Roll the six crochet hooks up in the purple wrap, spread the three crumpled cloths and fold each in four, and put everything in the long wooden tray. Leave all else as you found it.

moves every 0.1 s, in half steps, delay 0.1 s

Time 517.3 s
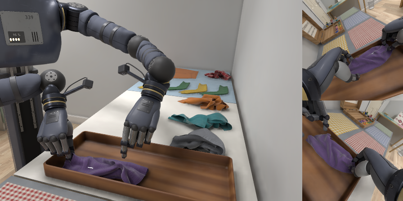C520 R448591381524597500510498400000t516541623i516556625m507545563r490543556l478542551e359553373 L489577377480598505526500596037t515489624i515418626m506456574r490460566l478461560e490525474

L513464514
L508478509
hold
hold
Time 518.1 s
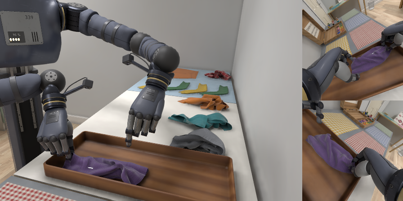C520 R448591381524597500510498400000t516541623i516556625m507545563r490543556l478542551e359553373 L491572379480598505526500596037t515489624i515418626m506456574r490460566l478461560e491523476

R501502513
R503504516
R503504516
R503504516
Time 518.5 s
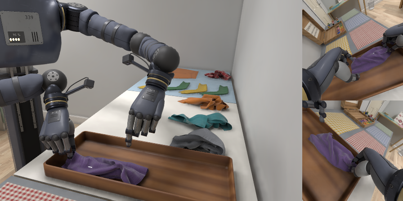C520 R448592384525597500510498400000t516541623i516556625m507545563r490543556l478542551e361554375 L491572379480598505526500596037t515489624i515418626m506456574r490460566l478461560e491523476

R502504514
R502502510t500504498i501494498m500500502r500499502l500499501
Rt500493501i500504500m500500505r500499504l501499503
R500500500t500486502i499510501m500497508r500498508l501498507
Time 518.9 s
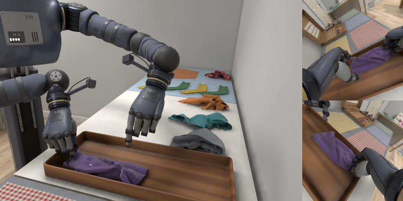C520 R449592386525597500510498400000t516540623i517556624m507545565r490542557l478541552e362554376 L491572379480598505526500596037t515489624i515418626m506456574r490460566l478461560e491523476

Rt499485501i498512501m499499509r500499505l501498506
Rt499490501
Ri499503500r500500502l500499502
Rt500499500m500500502l500500502
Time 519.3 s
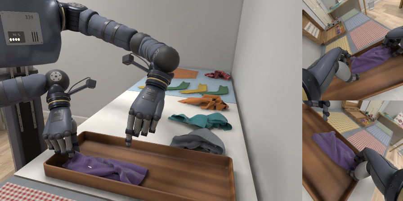C520 R449592386524597500510498400014t515526625i515567625m506544573r490541563l478539558e362554376 L491572379480598505526500596037t515489624i515418626m506456574r490460566l478461560e491523476

R500498500m500500501r500500502 L501498502
R498490501r500500502 L512496503501498502500t501495500i501504500m500500499r500500499l501500499
R498482501t500499500i500501500 L522496506501496506500t500497500i500503500m501500500r500500501l501500500
R499476503e505488491 L527496506501494508500t500496500i500503500m500500499r500500499
